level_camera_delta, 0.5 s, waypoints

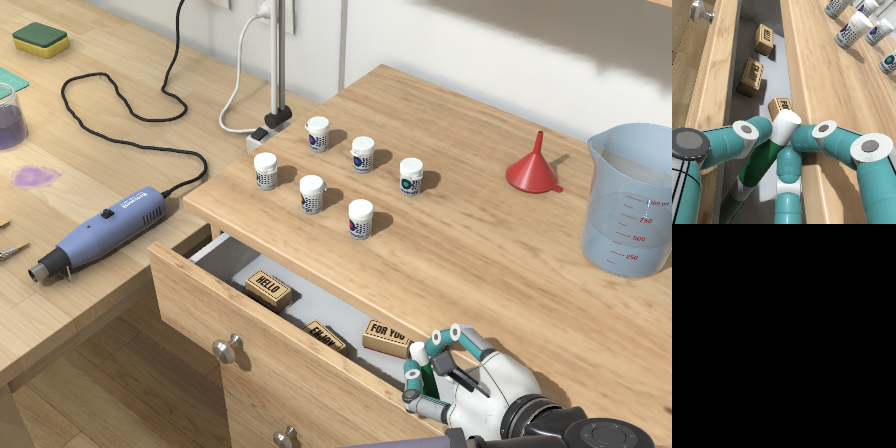R 103 656 530, -47 40 79, 83 -9 54, 13, tips 0 -18 146, 9 9 143, -8 9 143. Camera 650, 0 66 75, 100 -1 0

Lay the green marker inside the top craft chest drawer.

R500509500500500500487t500511495i496493496m503493497
